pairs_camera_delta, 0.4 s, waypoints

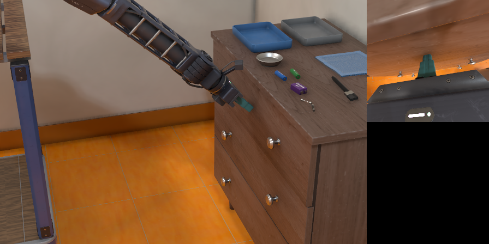R 196 -46 1846, 71 50 49, 27 45 -85, 0. Camera 907, -2 -88 -47

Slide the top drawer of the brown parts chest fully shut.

position x=+12 y=-3 z=+2 rotation rx=+0.1 ry=+0.2 rz=-0.5 grip=+1
